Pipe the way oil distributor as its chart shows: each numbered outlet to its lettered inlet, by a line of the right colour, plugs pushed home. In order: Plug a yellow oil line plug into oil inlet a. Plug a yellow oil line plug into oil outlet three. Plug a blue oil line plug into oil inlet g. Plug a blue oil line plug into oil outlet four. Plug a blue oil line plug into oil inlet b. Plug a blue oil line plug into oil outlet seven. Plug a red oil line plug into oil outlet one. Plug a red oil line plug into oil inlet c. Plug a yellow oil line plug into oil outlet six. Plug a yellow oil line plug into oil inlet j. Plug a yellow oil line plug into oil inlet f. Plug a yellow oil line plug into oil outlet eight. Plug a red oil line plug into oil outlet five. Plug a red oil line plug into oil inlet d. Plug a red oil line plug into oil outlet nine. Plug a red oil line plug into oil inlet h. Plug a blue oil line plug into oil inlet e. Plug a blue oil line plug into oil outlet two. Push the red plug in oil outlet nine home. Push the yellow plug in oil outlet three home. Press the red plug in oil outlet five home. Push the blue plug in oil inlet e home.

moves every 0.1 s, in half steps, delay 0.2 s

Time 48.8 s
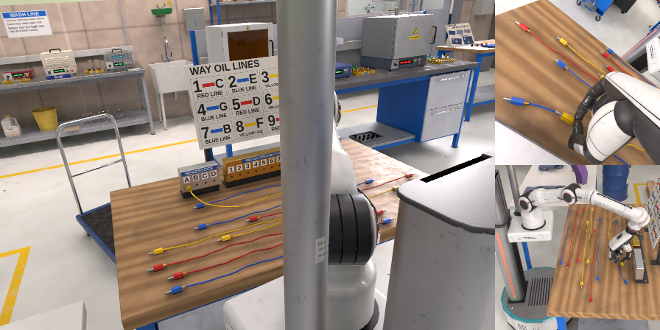C524 R563639546497598520540520411000t524558654i527578657m509564589r485561580l468559572e541560458

hold
hold
hold
hold
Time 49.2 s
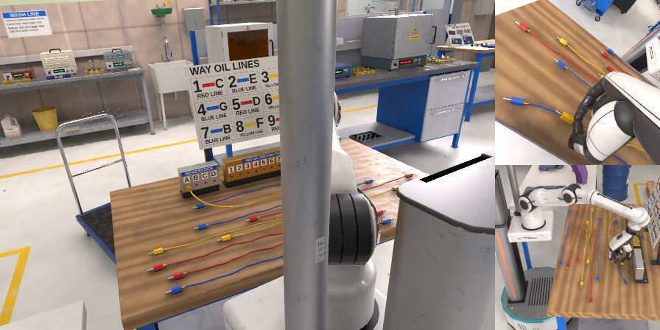C524 R564639546497598520540520411000t524558654i527578657m509564589r485561580l468559572e541560458

hold
hold
hold
hold
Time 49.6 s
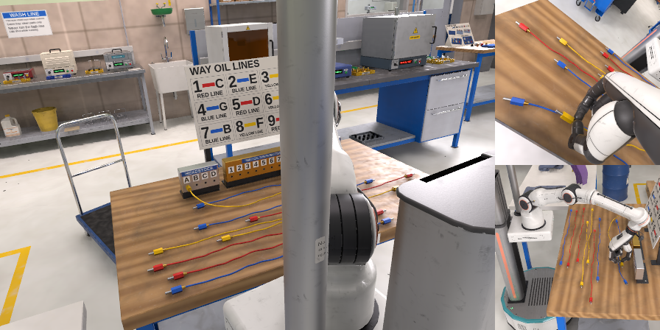C524 R564639546497598520540520410000t524558654i527578657m509564589r485561580l468559572e541560458

hold
hold
hold
hold
